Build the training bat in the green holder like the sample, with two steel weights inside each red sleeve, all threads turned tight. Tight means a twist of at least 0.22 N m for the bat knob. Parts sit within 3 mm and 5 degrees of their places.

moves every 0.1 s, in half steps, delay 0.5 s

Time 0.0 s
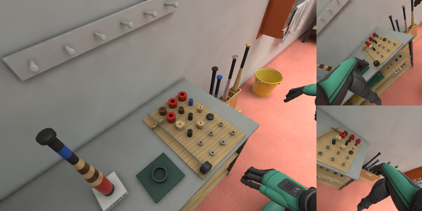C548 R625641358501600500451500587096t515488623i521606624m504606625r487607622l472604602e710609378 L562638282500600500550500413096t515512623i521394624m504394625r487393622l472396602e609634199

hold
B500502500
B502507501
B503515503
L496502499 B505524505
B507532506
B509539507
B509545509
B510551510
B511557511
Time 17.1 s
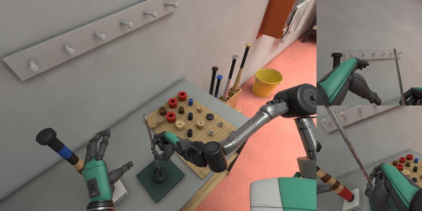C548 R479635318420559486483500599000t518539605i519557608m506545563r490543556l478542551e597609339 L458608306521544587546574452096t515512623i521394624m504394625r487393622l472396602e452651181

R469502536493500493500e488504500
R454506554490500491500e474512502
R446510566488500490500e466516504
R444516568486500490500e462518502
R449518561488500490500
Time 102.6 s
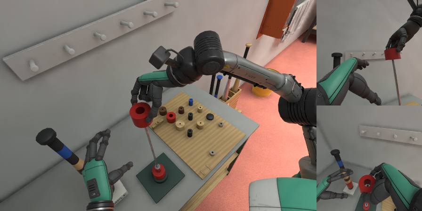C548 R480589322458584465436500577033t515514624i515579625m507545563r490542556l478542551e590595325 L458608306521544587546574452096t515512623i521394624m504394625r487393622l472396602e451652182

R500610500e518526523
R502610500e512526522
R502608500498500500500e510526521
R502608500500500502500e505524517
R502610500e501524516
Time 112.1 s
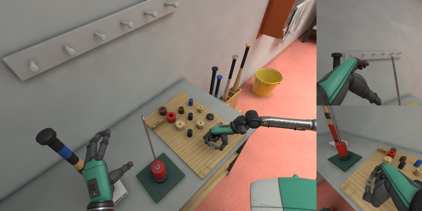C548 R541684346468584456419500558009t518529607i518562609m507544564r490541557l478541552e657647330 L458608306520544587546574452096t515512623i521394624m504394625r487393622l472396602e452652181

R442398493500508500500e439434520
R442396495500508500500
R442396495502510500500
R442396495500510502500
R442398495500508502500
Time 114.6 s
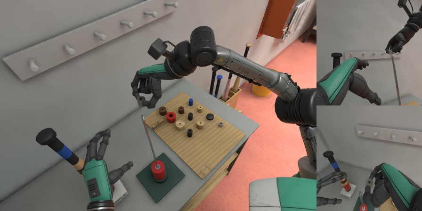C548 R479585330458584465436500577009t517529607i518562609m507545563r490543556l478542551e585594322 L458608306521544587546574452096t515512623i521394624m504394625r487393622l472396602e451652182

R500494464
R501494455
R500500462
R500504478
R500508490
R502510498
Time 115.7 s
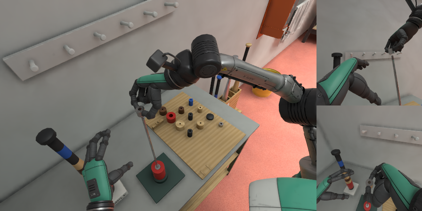C548 R478586321458584465436500577009t517529607i518562609m507545563r490543556l478542551e587593321 L458608306521544587546574452096t515512623i521394624m504394625r487393622l472396602e451652182

hold
hold
R502522500
R502548500e523508516
R500580502e533514527
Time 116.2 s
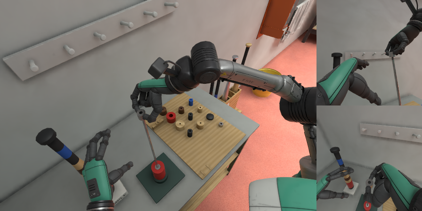C548 R478589321458584465436500577009t517529607i518562609m507545563r490543556l478542551e588594323 L458608306521544587546574452096t515512623i521394624m504394625r487393622l472396602e451652182

R502598502
R502610500
R502614500
R502614500t501508496e520524525
R502612500e517520519
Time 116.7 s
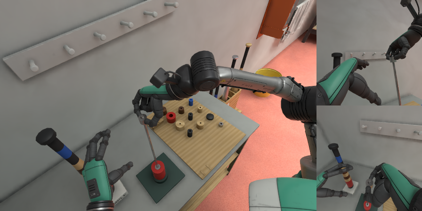C548 R478598322458584465436500577009t516529607i518562609m507545563r490543556l478542551e592595326 L458608306521544587546574452096t515512623i521394624m504394625r487393622l472396602e451652182

R502612500e511520518
R502612500e505522517
R502612502e501522516
R500614500e495524517
R500610500e490522516
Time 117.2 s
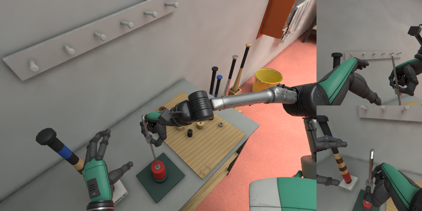C548 R478627322458584465436500577009t517529607i518562609m507545563r490543556l478542551e598601333 L458608306521544587546574452096t515512623i521394624m504394625r487393622l472396602e451652182

R502610500e484524515
R502604500e482528515
R500594500498500500500e480528513
R500568500e486522511
R502540500e493514507
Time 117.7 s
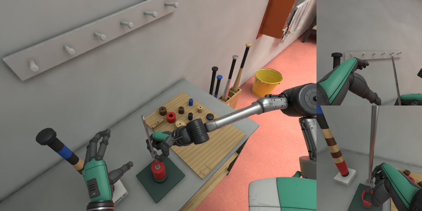C548 R478656322458584465436500577009t517529607i518562609m507545563r490543556l478542551e597607338 L458608306520544587546574452096t515512623i521394624m504394625r487393622l472396602e451652182

R502516500e496506503
hold
hold
hold
Rt500507497i502490495
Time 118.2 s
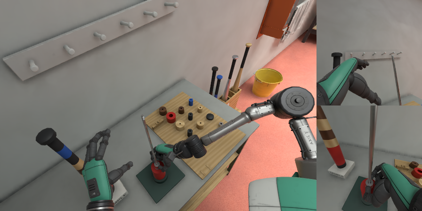C548 R478677323458584465436501577009t517529607i518562609m507545563r490543556l478542551e594613341 L458608306520544587546574452096t515512623i521394624m504394625r487393622l472396602e451652182

R502502500t500503499i501495498
R500500500t500499500i500501500
R502498502500500500500
R516492513t500498500i500502500
R533486529t499497500i499502500
R556478545t499495500i499505500m500500501r500500501
R572478557500502500500t499491500i499510499m500499505r500499502l500499501e588504506
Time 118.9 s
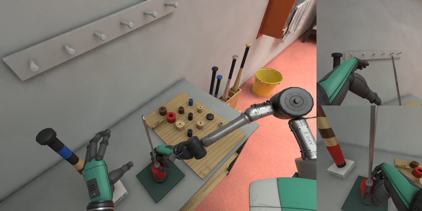C548 R478677323458584465436500577009t518529607i518562609m507545563r490543556l478542551e593613341 L458608306521544587546574452096t515512623i521394624m504394625r487393622l472396602e451652182

R582488563500506500500t499492501i499510499m500498507r500498506l500498503e597522508
R585500563500510500500t499496499m500499507r500499504l501498506e599542510
R585514563500514500500t500499499m500500506r501498504l501499503e596552506
R585522561500516500500r500499505l501498503e591562501
R585526561502516498500l501499503e586562494
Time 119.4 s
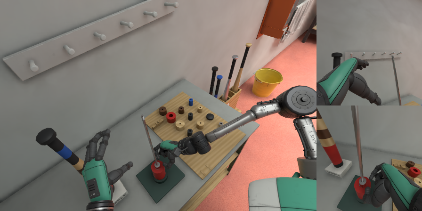C548 R486674329458584465436500577017t517524607i517567609m507545564r490542556l478542551e607614342 L458608306521544587546574452096t515512623i521394624m504394625r487393622l472396602e451652182

R585524561502516498500e587562486
R585526561500516500500r500501501e583562476
R585528561500516500500m500500501l500500501e578562471
R583528561500516500500l500500501
R583524561500516500500
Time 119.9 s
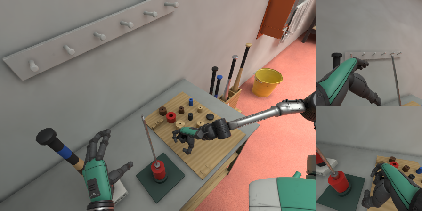C548 R508677346454584470445500584027t516518607i516576608m507544573r490540564l479539557e631628343 L458608306521544587546574452096t515512623i521394624m504394625r487393622l472396602e451652182

R585526559500516500500
R585526559500516498500
R585526561502516498500
R585526563502514500500
R584522563500512500500
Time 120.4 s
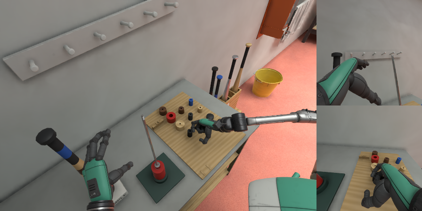C548 R530684362450584477458500591027t517518607i516576608m507544574r490540566l479539559e651643335 L458608306521544587546574452096t515512623i521394624m504394625r487393622l472396602e451652182

R581518560500508500500
R567516550
R549510536
R528506520
R512502508
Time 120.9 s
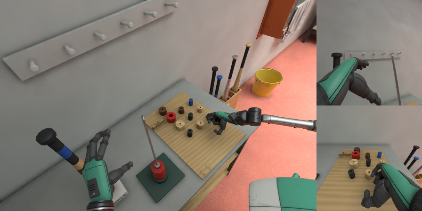C548 R552691377448584484470500595027t517518607i516576608m507544574r490540566l479539559e663654323 L458608306521544587546574452096t515512623i521394624m504394625r487393622l472396602e451652182

hold
R500498500
R500500500500502500500
hold
hold
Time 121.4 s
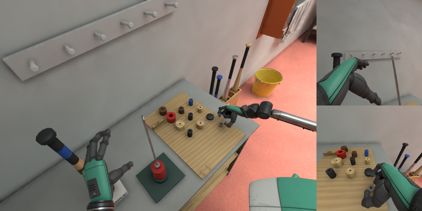C548 R566694387447584485472500596027t517518607i516576608m507544574r490540566l479539559e666656318 L458608306520544587546574452096t515512623i521394624m504394625r487393622l472396602e451652182

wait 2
R500522502t500503500i500497500
R501544504t500505500i500495500
R501554504i500495500
R499546504i500495500
R500538502i500495500
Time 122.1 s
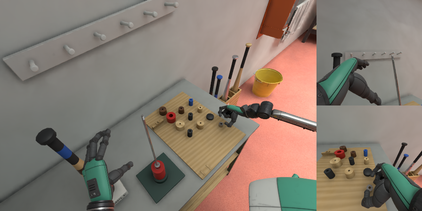C548 R566694387447584485473500596027t517518607i516576608m507544574r490540566l479539559e666656318 L458608306521544587546574452096t515512623i521394624m504394625r487393622l472396602e451652182

R500526500i501495500
R500516500t501503500i501495500
Rt501504500i501495500
Rt501504500i501495500
Rt501504500i499500500
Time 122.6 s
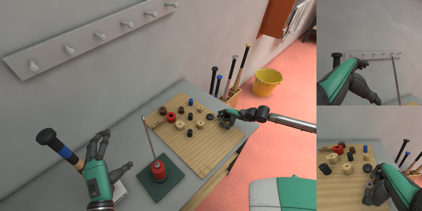C548 R566705388447584485473500596018t516523607i517569608m507544574r490540566l479539559e665655320 L458608306520544587546574452096t515512623i521394624m504394625r487393622l472396602e451652182

Rt500504500i499501500
Rt500502498i501496498m500500499
Rt500504497i502491496m500500497r500500497l500501498
Rt500507497i502489495l501500497
Rt500507497m500500497r500500497l501500497
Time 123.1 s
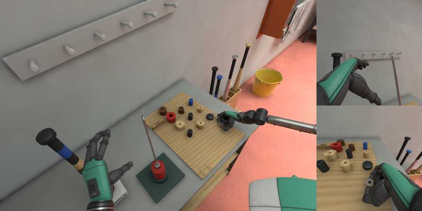C548 R566708388448584486473500596011t518527607i518562608m507544574r490540566l479539559e665655320 L458608306520544587546574452096t515512623i521394624m504394625r487393622l472396602e451652182

Rt500508496i501489495m500500497r500500497l501501498
R500494500i502489495m500500497l501500498
R500474500m500500497r500500497l500500498
R500450498
R493420495500498500500m500500497r500501497l500500498
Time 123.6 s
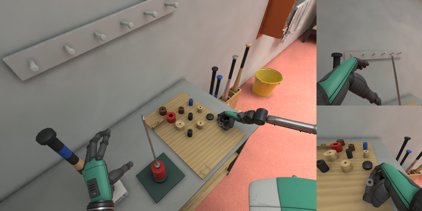C548 R566708388448584486473500596009t518529607i518562608m507544572r490540563l479539557e665655320 L458608306520544587546574452096t515512623i521394624m504394625r487393622l472396602e451652182

R482400489500496500500
R468394481500494498500m500500497r500501498l500501498
R455398475500492498500
R444404469500492500500
R435412464500490500500t500507496m500501499r499501499l500501499
